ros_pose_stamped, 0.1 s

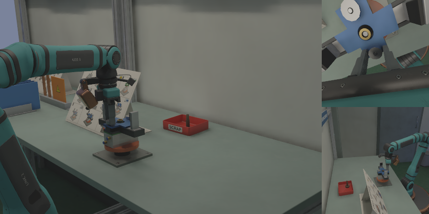R 373 120 150, 0 0 -100, -23 -97 0, 34. Camera -416 -1111 584, 62 74 -26, 76 -65 -4
pose: {position: {x: 0.3728, y: 0.1204, z: 0.1499}, orientation: {x: -0.993, y: 0.117, z: 0.001, w: 0.000}}
gripper: {position: 0.0339}

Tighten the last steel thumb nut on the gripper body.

pose: {position: {x: 0.3728, y: 0.1206, z: 0.1500}, orientation: {x: -0.995, y: 0.097, z: 0.001, w: -0.002}}
gripper: {position: 0.0000}
